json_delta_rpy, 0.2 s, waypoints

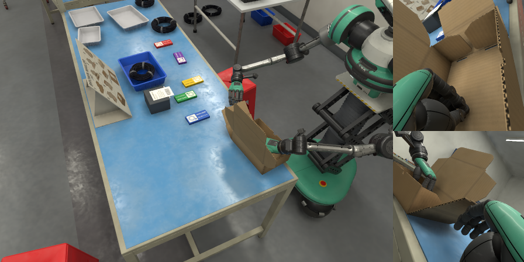R 568 -243 788, 28 62 -73, 41 61 68, 60, tips 31 4 123, 21 78 125, 4 78 125, -13 78 122, -27 80 109. L 604 53 766, 10 -15 -98, -54 82 -18, 0, tips 14 -47 122, 22 -51 125, 4 -47 123, -13 -51 122, -28 -53 109. Base. Camera 1190 618 1794, -26 -59 -76, -92 39 1

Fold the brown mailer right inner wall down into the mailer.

{"right": {"position": {"x": 9.4, "y": 17.4, "z": 4.5}, "rotation": {"roll": 9.2, "pitch": 0.0, "yaw": 0.5}, "grip": 0.53, "thumb": {"thumb_x": -18.0, "thumb_y": 8.0, "thumb_z": 1.0}, "index": {"index_x": 0.0, "index_y": 0.9, "index_z": 0.0}, "middle": {"middle_x": 0.0, "middle_y": 0.2, "middle_z": 0.0}, "ring": {"ring_x": 0.0, "ring_y": 0.9, "ring_z": 0.0}, "little": {"little_x": 0.0, "little_y": 0.8, "little_z": 0.0}}, "left": {"position": {"x": -0.8, "y": 0.6, "z": -13.3}, "rotation": {"roll": 0.7, "pitch": 0.8, "yaw": -0.2}, "thumb": {"thumb_x": 5.3, "thumb_y": -27.8, "thumb_z": -16.7}, "index": {"index_x": -3.3, "index_y": 19.0, "index_z": -9.4}, "middle": {"middle_x": 1.2, "middle_y": 6.3, "middle_z": -2.9}, "ring": {"ring_x": 0.0, "ring_y": -0.7, "ring_z": 0.0}, "little": {"little_x": -0.1, "little_y": -0.4, "little_z": 0.0}}, "base": {"forward": 0.1, "left": 0.0, "turn_left": 0.0}}
